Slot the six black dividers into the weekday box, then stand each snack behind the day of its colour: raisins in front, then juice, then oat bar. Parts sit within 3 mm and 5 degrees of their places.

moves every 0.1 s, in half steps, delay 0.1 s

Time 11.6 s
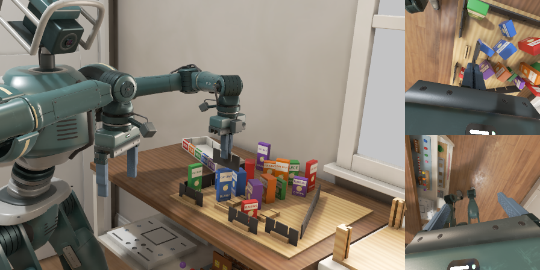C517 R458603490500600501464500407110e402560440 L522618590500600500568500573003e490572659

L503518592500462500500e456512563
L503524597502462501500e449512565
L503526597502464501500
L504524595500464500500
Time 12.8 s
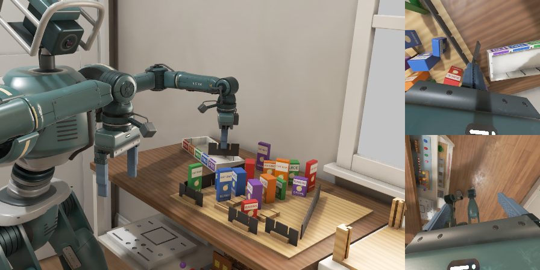C517 R458603490500600501464500407110e402560440 L524631649499600500495500600003e460579687

L502524594500464500500
L503524592500464500500
L503522591502466501500
L503516575502476501500
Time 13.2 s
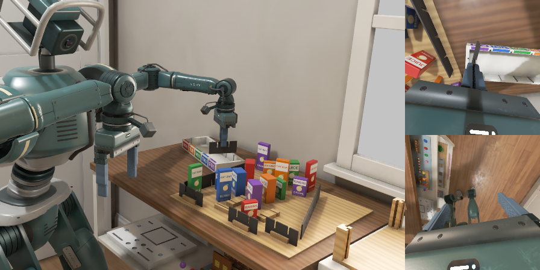C517 R458603490500600501464500407110e402560440 L524636669500600500468500595003e453579691

L503512552
L501508528
hold
L500500500500500500500
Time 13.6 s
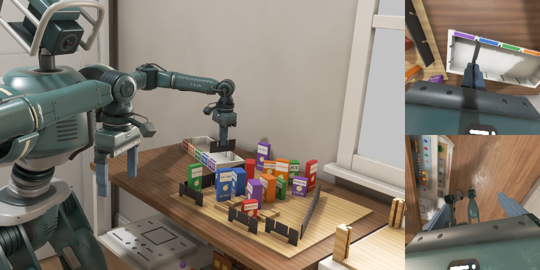C517 R458603490500600501464500407110e402560440 L525639681500600500458500591003e451579691

hold
hold
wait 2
L501514496
L502526494
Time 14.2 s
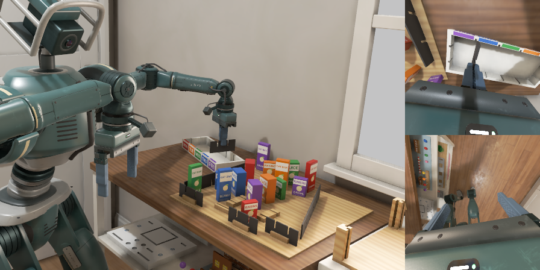C517 R458603490500600500464500407110e402560440 L525640681500600500458500591003e451579691

L502528494
L501520498
L500510500
hold
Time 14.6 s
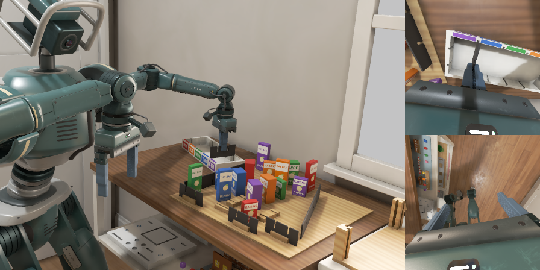C517 R458603490500600500464500407110e402560440 L525645680500600500458500591003e452579691

hold
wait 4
L500518500
L500534500
L500538500
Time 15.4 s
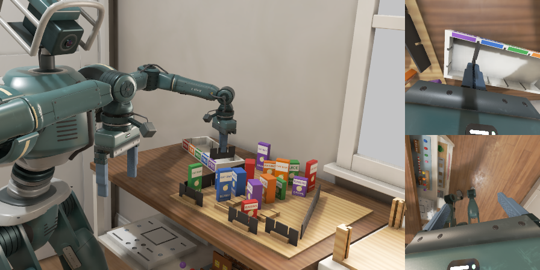C517 R458603490500600500464500407110e402560440 L525648680499600500458500591003e453579691

L500530500
L500516500
hold
hold
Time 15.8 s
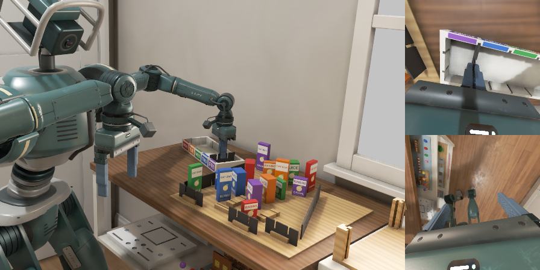C517 R458603490500600501464500407110e402560440 L525652681500600500458500591003e453579690

L500502500500500500513
hold
hold
hold
hold
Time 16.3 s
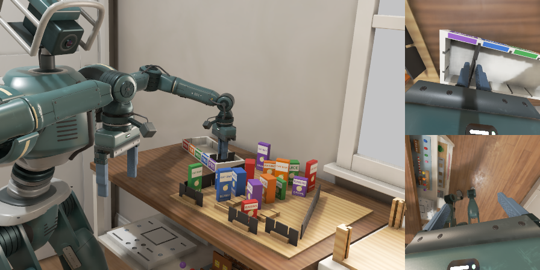C517 R458603490500600500464500407110e402560440 L525652680500600500458500591016e453580690

hold
L500474500
L501446498
L500426489
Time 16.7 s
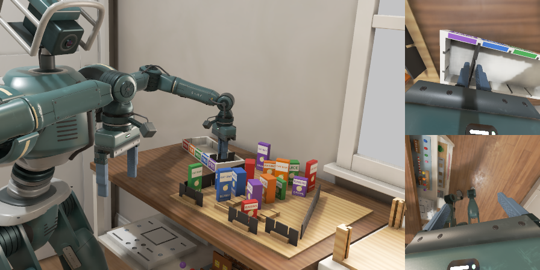C517 R458603490500600500464500407110e402560440 L525649680500600500458500591016e452579691

L501422479500498500504
L503438456500490500500
L506458436500480500500
L507478422500472500500
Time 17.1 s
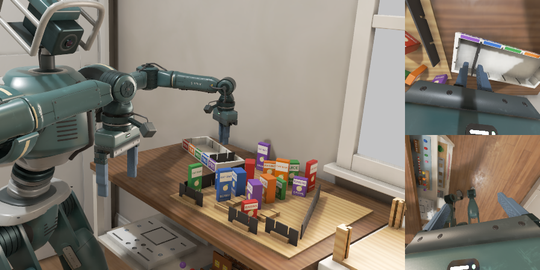C517 R458603490500600500464500407110e402560440 L525635676500600500455500589020e452579691

L506488419500466500500
L506494419500464500500
L506496419499462502500
L506496417497462501500e537494479
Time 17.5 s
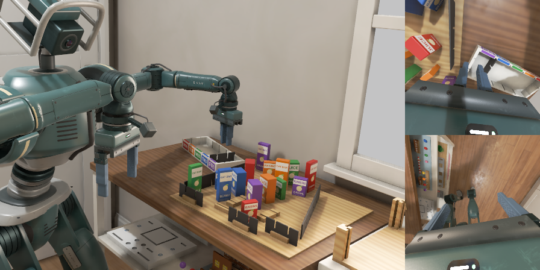C517 R458603490500600500464500407110e402560440 L527632657500600501433499574020e460579687

Re500496500 L506494417498462499500e538490478
L506494419500462500500
L506494419500462500500
L506496419500462500500
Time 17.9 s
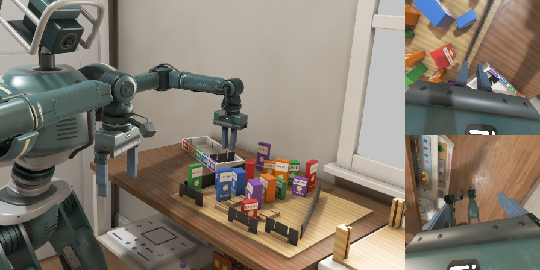C517 R458603490500600500464500407110e402560440 L528631639499600500415499553020e469578682

L506494419498462499500
L506494417498462499500
Re500502500 L506494417500462500500e545490459
L506494419500462500500
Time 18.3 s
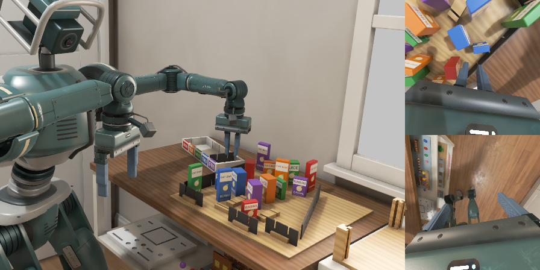C517 R458603490500600500464500407110e402560440 L529630621499600500404499527020e479577674

L508494420500462500500
L506496419500462500500
L506494419498464499500
L506494419498464499500
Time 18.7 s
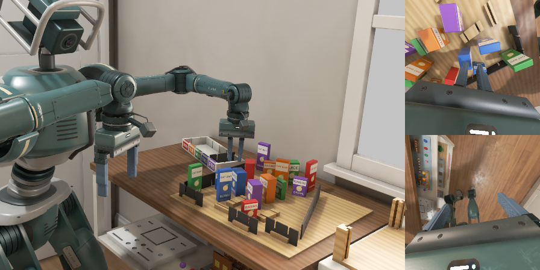C517 R458603490500600500464500407110e402560440 L531628604499600501400499500020e488576663

L506494419500462500500
L506494417500462500500
L506494419498462499500
L506494419498462499500
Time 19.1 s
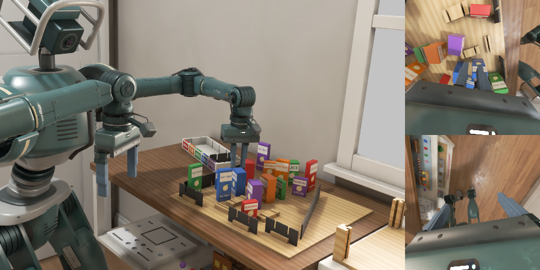C517 R458603490500600500464500407110e402560440 L532627587499600500404499472020e495575649

L506494419500462500500
L506494419501464498500e522488427
L506494419501464498500e518490426
L505500421500464500500e514496426
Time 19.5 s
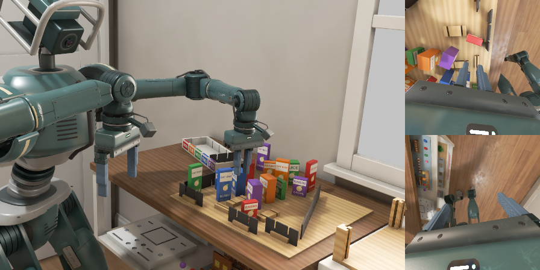C517 R458603490500600500464500407110e402560440 L533626569500600500415500447020e500573634

L506512425498468499500e511502429
L505536438498480499500
L504558453
L503564475
